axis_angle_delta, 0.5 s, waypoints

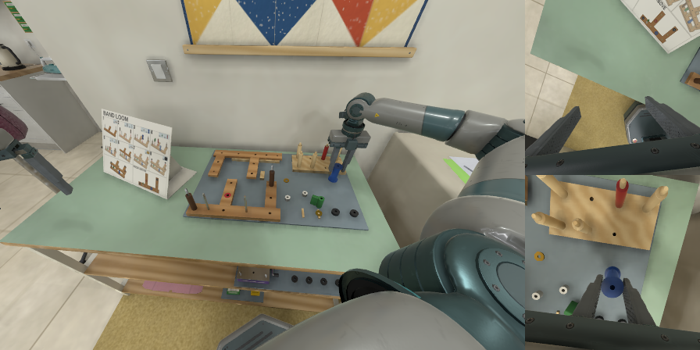R 466 -573 108, 0 0 -100, -53 -85 0, 39. L 632 335 252, 0 0 -100, 0 -100 0, 128. Base. Head -28 43. Camera 125 -40 590, 64 -34 -69, -47 -88 0

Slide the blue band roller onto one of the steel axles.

right position: 1.6 20.2 6.0; rotation: 0.97 -0.20 -0.16 0.3; gripper: 2.9
left position: 0.0 0.1 -0.1; rotation: -0.84 -0.54 0.08 0.1
base: 0.0 0.0 0.0
